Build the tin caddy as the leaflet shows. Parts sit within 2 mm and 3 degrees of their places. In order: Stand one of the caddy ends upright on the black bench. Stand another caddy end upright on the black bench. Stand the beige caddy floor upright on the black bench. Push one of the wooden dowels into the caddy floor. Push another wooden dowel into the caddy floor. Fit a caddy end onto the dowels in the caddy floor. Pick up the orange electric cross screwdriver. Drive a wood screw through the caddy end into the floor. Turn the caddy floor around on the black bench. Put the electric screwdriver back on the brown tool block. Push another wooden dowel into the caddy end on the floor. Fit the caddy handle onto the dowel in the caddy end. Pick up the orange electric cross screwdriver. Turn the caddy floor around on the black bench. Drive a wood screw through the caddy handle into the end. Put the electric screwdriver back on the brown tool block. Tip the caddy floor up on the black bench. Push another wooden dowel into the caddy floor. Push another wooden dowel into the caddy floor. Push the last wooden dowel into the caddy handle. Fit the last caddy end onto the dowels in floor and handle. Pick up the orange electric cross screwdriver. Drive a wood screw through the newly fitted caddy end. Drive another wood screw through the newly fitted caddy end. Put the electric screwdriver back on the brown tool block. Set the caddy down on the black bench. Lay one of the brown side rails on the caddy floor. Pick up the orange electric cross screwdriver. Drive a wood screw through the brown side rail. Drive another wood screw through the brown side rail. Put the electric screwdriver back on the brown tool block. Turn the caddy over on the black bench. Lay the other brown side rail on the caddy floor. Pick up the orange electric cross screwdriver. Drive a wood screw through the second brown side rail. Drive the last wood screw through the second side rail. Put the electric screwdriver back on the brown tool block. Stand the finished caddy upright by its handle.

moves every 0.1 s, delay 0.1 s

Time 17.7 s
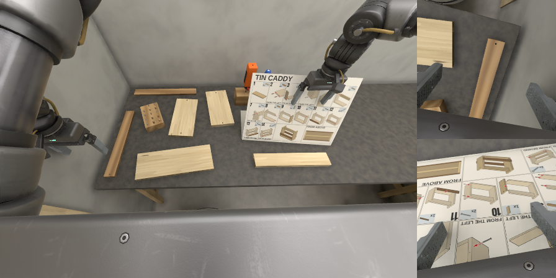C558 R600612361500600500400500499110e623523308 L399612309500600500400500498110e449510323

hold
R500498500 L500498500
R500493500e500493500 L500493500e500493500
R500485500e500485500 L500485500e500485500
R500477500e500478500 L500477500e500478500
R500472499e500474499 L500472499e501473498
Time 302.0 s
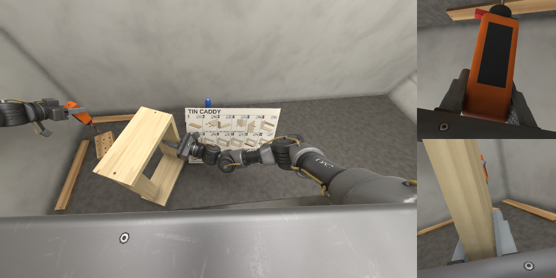C558 R450644341406494533533501594018e567614308 L354629375532562571409500541042e343563266

hold
hold
L501497500
L501494500
L500491500
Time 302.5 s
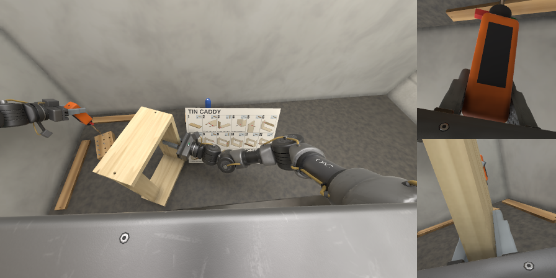C558 R450644341406494533533501594018e567614308 L354629375532562571409500541042e343563266

L500490500
L501491500
L501493500501500500500
L500495500
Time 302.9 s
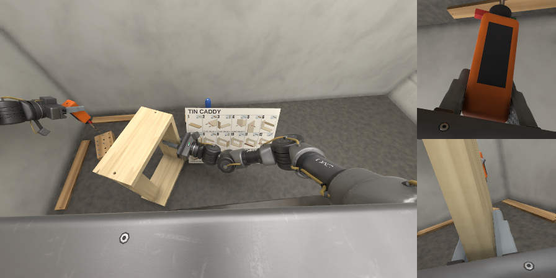C558 R450644341406494533533501594018e567614308 L354626375532562571409500541042e343561265

hold
hold
hold
L501500499
L501501498
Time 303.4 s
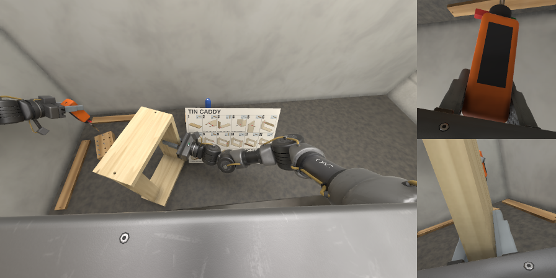C558 R450644341406494533533501594018e567614308 L354625375532562572409499541042e342561265

L502503498
L502504498
L502505498
L501505499
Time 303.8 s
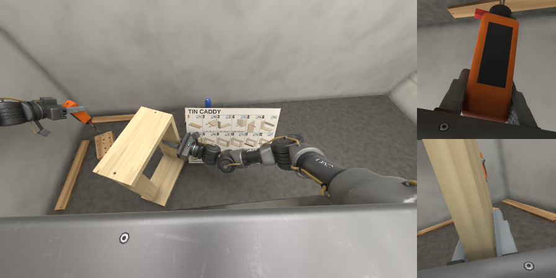C558 R450644341406494533533501594018e567614308 L354627374532562572409499541042e342562265

L501503499
L500501500501500500500
L500500500
hold
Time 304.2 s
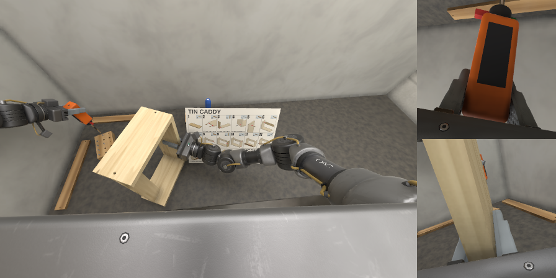C558 R450644341406494533533501594018e567614308 L354628374532561572409499541042e343563265

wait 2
L500497499
L500495499
L500492500
L501490500
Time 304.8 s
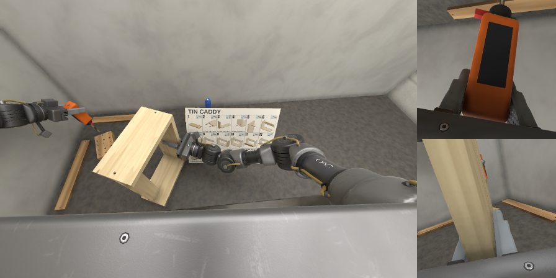C558 R450644341406494533533501594018e567614308 L354627374532561572409499541042e342562264

L501490500
L501492500
hold
hold
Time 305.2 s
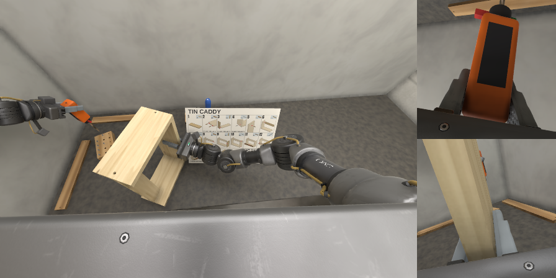C558 R450644341406494533533501594018e567614308 L354624374532561572409499541042e342561264

hold
L498507503498500500500
L496514506496500500500e505503515
L497519506e505505515
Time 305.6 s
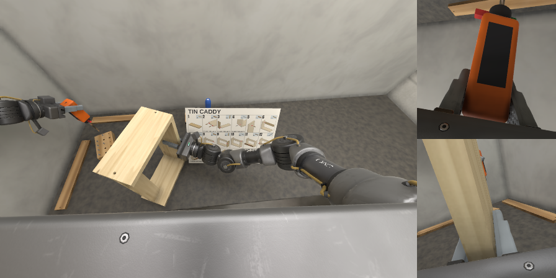C558 R450644341406494533533501594018e567614308 L354626375532562571409500541042e343562267

L498517503
L500512499
hold
hold
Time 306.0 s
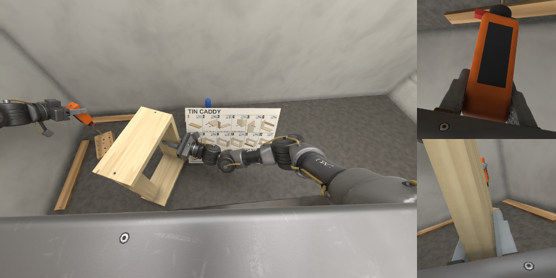C558 R450644341406494533533501594018e567614308 L353632376532564570409501541042e344564269

hold
hold
L499500501
L498502501
L499504501
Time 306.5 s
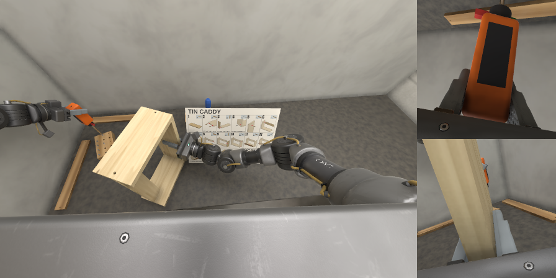C558 R450644341406494533533501594018e567614308 L353632376532564570409501541042e344564269

L499505501
L500504500
L500504499
hold
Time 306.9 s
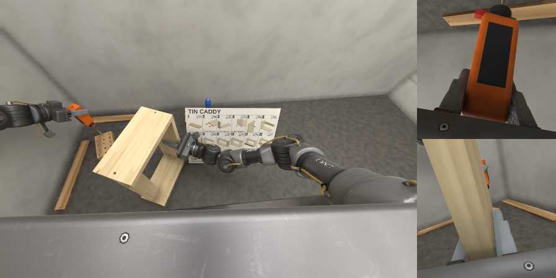C558 R450644341406494533533501594018e567614308 L353634376532564570409501541042e345565270

hold
hold
L500500500
L500496500
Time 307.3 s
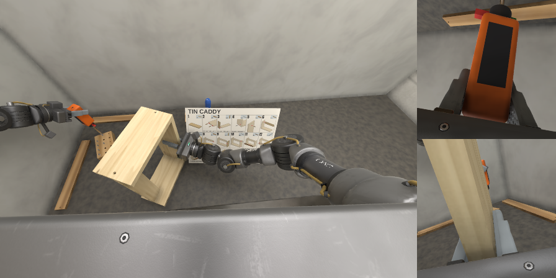C558 R450644341406494533533501594018e567614308 L352634376532564570409500541042e344565270

L500489500
L500480501
L501471501
L505467502
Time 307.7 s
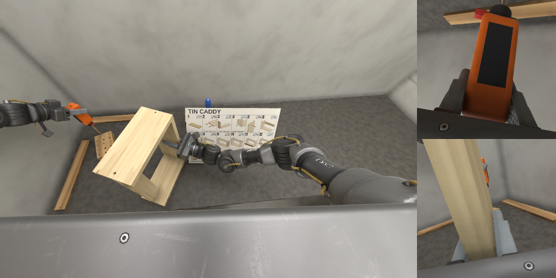C558 R450644341406494533533501594018e567614308 L352630376532564570409501541042e344562268

L519470509502503498500
L534474517503506495500
L546471522504507493500
L549464522504508493500
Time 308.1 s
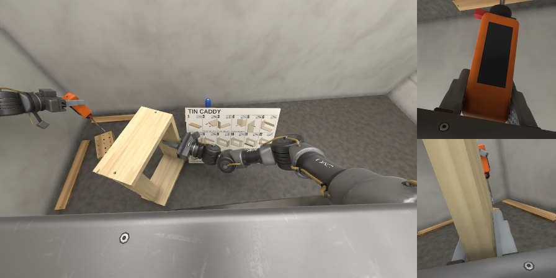C558 R450644341406494533533501594018e567614308 L361618381538561570411503545042e344560271

L549455519504508494500e505490516
L546450515503508494500
L546447512503508495500
L546447510503509495500
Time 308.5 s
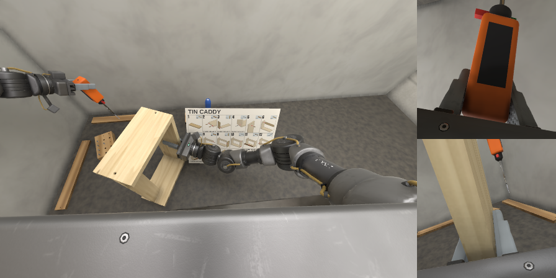C558 R450645341406494533533501594018e567614308 L381601387550553568417508555042e347557277

L547447508503509496500
L546447505503509496500
L546447501503509496500
L546447498503510497500e507481515
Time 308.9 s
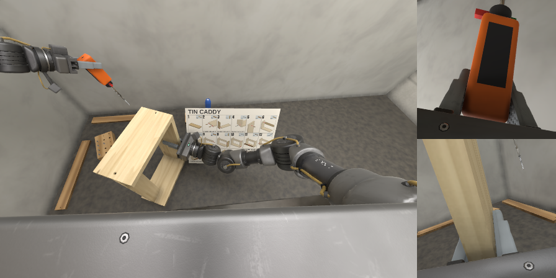C558 R450645341406494533533501594018e567614308 L399580390561548563425511565042e349552284

L547448495502510498500
L547448492502510498500
L548449487502511499500
L547451482501511500500
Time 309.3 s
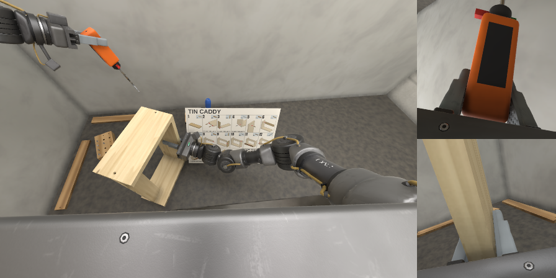C558 R450644341406494533533501594018e567614308 L418559387571544555434511575042e353544290

L547453477501511501500
L546456473501511502500
L546460468501512503500
L544465462500511505500
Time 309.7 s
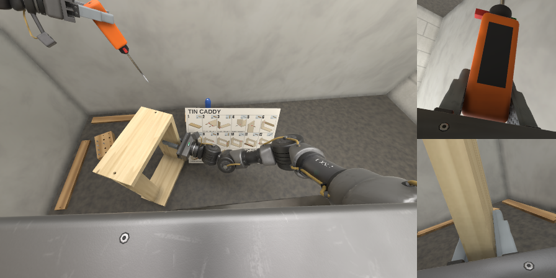C558 R450644341406494533533501594018e567614308 L436541377577545545446509584042e358535295

L542472455499511507500e509474505
L540479449499511509500e508473502
L534493445499509511500e505478499
L528506444499507512500e503484498
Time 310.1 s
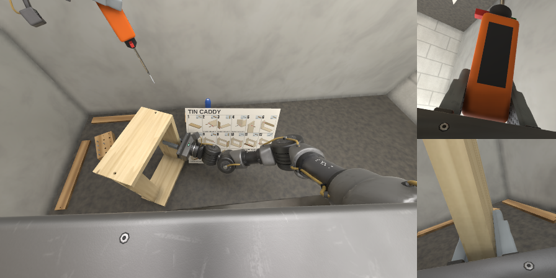C558 R450644341406494533533501594018e567614308 L452531358578554533459504591042e361525296

L518519455499505510500e500495498
L510527469499504507500e497503497
L503526486
L500519496
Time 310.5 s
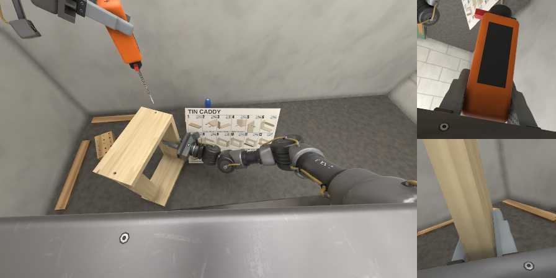C558 R450644341406494533533501594018e567614308 L459539342572563528464500593042e361525295

L500510500
L500504500
hold
hold
